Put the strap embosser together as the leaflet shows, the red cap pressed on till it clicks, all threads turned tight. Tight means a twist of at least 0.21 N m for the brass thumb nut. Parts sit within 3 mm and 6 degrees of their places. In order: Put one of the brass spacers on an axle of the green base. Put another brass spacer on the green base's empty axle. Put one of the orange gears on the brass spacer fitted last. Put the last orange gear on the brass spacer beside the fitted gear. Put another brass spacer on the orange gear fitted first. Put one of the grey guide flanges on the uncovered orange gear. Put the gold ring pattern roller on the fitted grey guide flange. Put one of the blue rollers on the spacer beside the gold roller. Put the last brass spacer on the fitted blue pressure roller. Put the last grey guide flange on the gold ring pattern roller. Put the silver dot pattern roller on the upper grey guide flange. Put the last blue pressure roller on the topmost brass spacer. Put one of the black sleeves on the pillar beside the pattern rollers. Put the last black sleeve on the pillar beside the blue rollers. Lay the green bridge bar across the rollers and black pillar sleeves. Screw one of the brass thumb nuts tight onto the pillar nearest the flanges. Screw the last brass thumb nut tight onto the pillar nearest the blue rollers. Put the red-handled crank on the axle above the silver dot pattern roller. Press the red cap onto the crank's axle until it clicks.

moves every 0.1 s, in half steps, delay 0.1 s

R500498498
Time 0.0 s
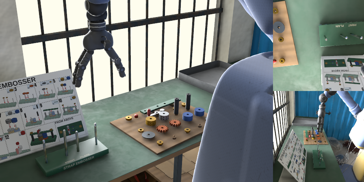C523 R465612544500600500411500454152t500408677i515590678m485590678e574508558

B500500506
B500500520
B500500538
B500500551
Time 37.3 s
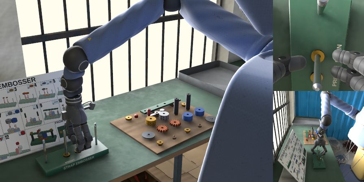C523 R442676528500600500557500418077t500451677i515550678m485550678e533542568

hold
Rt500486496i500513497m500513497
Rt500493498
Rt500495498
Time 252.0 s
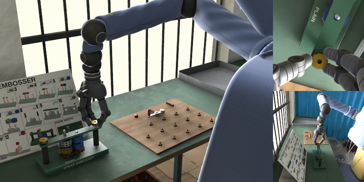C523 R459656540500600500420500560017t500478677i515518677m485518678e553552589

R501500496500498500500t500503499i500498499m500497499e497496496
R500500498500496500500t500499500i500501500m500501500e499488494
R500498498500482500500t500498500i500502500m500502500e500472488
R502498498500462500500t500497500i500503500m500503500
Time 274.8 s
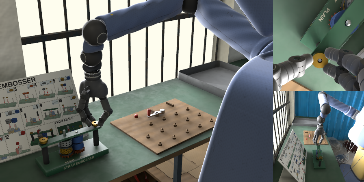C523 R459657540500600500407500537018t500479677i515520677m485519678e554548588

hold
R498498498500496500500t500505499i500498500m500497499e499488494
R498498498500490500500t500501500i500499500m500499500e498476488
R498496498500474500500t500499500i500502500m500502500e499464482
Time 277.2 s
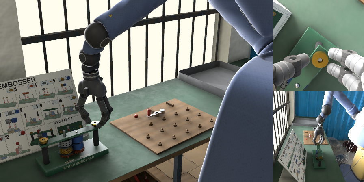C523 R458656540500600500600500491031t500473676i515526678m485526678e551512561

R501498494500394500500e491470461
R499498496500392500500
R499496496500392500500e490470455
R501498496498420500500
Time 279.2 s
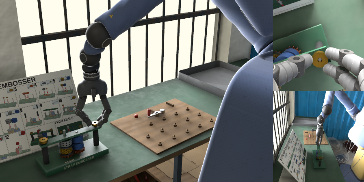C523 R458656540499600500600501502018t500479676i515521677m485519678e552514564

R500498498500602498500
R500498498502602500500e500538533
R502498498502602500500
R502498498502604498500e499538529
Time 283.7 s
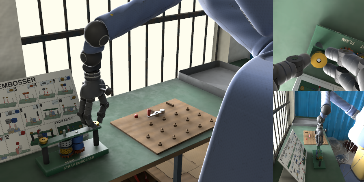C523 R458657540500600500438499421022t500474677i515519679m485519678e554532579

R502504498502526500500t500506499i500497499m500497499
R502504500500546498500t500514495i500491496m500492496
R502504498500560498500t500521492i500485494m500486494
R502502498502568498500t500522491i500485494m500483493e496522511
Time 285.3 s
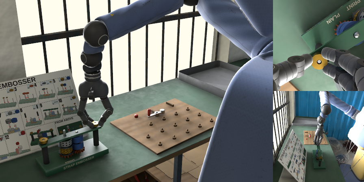C523 R459657539500600500400500508015t500478676i515514677m485518678e553539583

Ri500490496m500482493
R502500500500504500500
hold
hold
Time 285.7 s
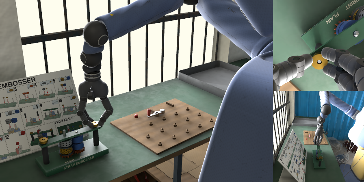C523 R459657539500600500400500508016t500478676i515514677m485518677e554539584

R500500498t500515494i500492497m500486495
R500498498t500505498i500497499m500495498
R502484500t500499500i500501500m500501500
R507468505500498500500t500498500i500502500m500502500
R528460530500476500500t500497500i500502499m500502500e538468508
R554470555500454500500t500496500i500503499m500504500e562464520
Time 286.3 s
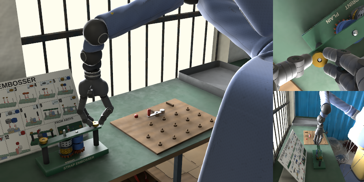C523 R460653540499600499400500505020t500477676i515519678m485520678e558535584

R574488576500436500500t500498500i500505499m500504500
R582506585500426500500t500499500i500506501m500503500
R582514587500424500500i500505501e587490535
R582514585500424500500t500499501i500503501m500501500e586486530
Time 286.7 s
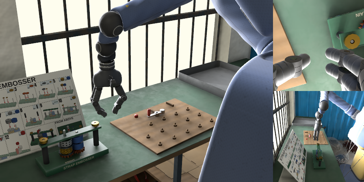C523 R475652557499600499409499458027t500474676i515523677m485524678e576531592

R584512585502422500500e586488528
R586512584502422500500e586492526
R584512585500422500500i500501500e583494520
R584514587500422498500e582496518
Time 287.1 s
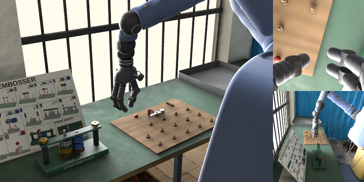C523 R493656576499600500446499416029t500473677i515525678m485525678e596528597

R582512585502422500500e578498515
R582514585502422500500e577498513
R584512587502422500500e577496509
R582512583502424500500e573506512
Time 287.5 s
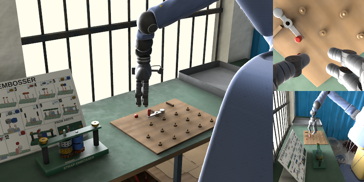C523 R511659595499600499501499400029t500473677i515525678m485525678e613527599

R579512582502424500500e581534524
R572514575500432500500e581564537
R552524554500452500500e561576538
R529528527502474500500e532568531
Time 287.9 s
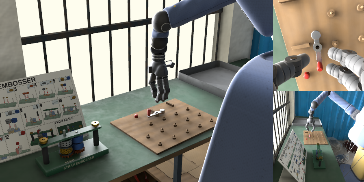C523 R528664613499600499552500415029t500473677i515525678m485525678e630537605

R509520507504488497500e507542519
R500504498e497516507
Re496506503
hold
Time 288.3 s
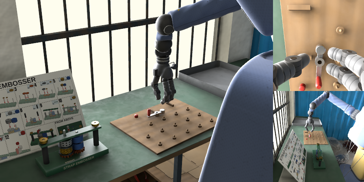C523 R529667614500600500557500418029t500473677i515525678m485525678e631542607

R502502498i500499500
R502522498
R501542496500498500500e499542516
R501556496e502564524
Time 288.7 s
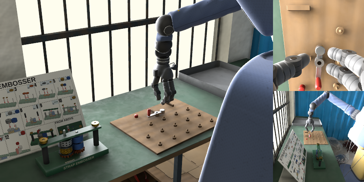C523 R530671614500600500557500418029t500473677i515525678m485525678e631546609

R501560496
R502550498
R499534496
R499516496
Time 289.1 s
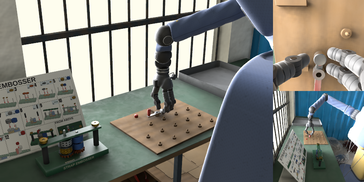C523 R530682614500600500557500418029t500473677i515525678m485525678e630554612

hold
R501504496
hold
Rt500504500i500496500m500497500
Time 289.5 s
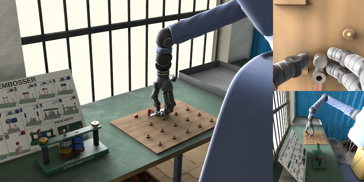C523 R530682614500600501557501418028t500474676i515524678m485525678e630555612

R501502496m500496500
R501500496t500505500i500496500
Rt500505500i500495500m500496500
Rt500505500m500496500
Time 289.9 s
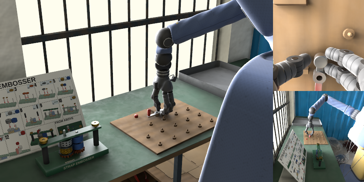C523 R530682614500600501557501418021t500477677i515520678m485521678e630555612

Rt500505500i500495500m500496500
Rt500505500i500495500m500496500
Rt500501500i500499500m500501500
Rt500506497i500497498m500496498
Rt500512495i500493497m500492497
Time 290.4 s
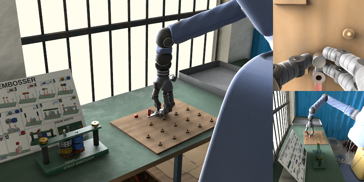C523 R530682614500600501557501418016t500479677i515517678m485519678e630555612

R502500498t500516493i500489495m500488496
R502490498
R499476496t500513495i500490496
R497456494
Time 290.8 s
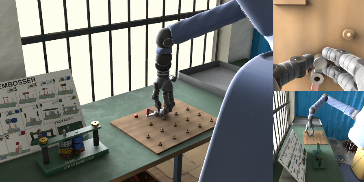C523 R530681614500600500557500418011t500482675i515515677m485517678e630554612

R490438490500498500500e500468490
R471420475500488500500
R447414454500476500500
R424434434500466500500
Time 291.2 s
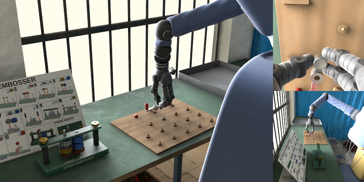C523 R524666609500600501564501423011t500482675i515515677m485517678e627545609

R409458422500460500500e409466481
R402474418498458498500e397470479
R400476414498456500500e396476475
R402478416498458500500e402480474
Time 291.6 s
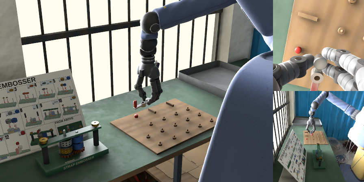C523 R507660595501600500582500443011t500482675i515515677m485517678e606538604

R404476415500458502500e401482469
R402476414500456502500e398482465
R402476414498456502500i500491497m500489495e400484461
R400476414498456500500e401484454
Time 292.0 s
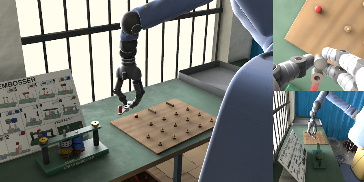C523 R483655575500600500597500476011t500482675i515515677m485517678e584532596

R402478414498456500500e402488450
R402476414500456502500e403488444
R402476414500456502500e404486440
R400476414498456502500e405488433
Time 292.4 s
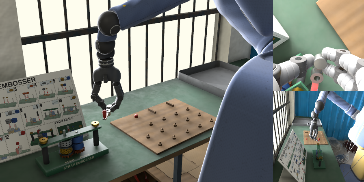C523 R465651559501600501600499504011t500482675i515515677m485517677e562528583

R402476416498458502500
R402478416500458502500
R402476416500456502500
R406478417498458502500
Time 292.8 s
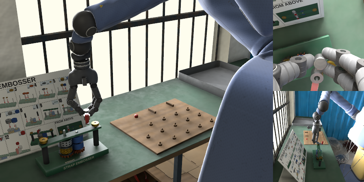C523 R444647542501600500594499535011t500482675i515515677m485517677e543526566

R416482425498462502500
R438500446500472502500e443506439
R464516468500484502500e461512464
R487514486
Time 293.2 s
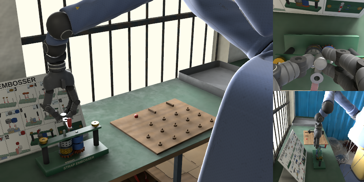C523 R428646528501600501582499557011t500482675i515515677m485517677e531526552

R500504498
hold
R502496498500500500500
hold
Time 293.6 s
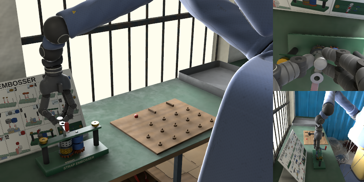C523 R427647528500600500581500558011t500482675i515515677m485517677e530526553

R500498498500498500500
R498504500495490497500
R498512502493482493500
R498518500493484493500
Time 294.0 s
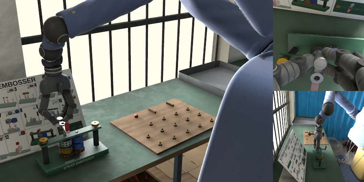C523 R427648528501600498578500562011t500482675i515515677m485517677e529528552

R500520498495490497500
R500520498
R502520498
R500522498
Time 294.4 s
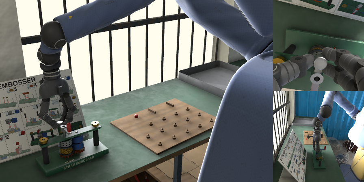C523 R426653528504600496574500567011t500482675i515515677m485517677e527531552

R500522500
Rt500512496m500488495
hold
R500496498
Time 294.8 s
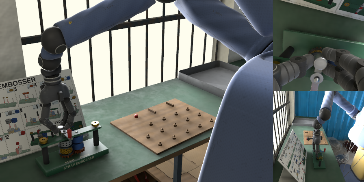C523 R426657528504600496574500567011t500482676i515515677m485517677e527532553

hold
R500498498t500509497i500493498m500491497
Rt500503499i500498499m500497499
R500496500502498500500t500499500i500501500m500501500
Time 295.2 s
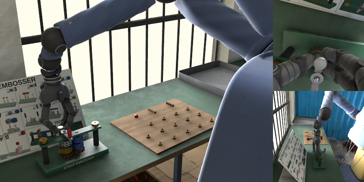C523 R426657528504600496574500567011t500482676i515515677m485517677e527533553

R500488500t500498500i500502500m500502500
R500480498500500500500t500497500i500503500m500503500
R502474498t500497500i500504500m500503500
R502474498
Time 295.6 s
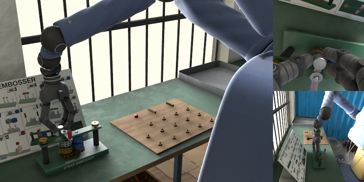C523 R426654528504600496574500567018t500478676i515518677m485521678e527531552

R502482498t500498500i500504500
Rt500498500i500503501m500501500
Ri500503501m500501500
Rm500502500
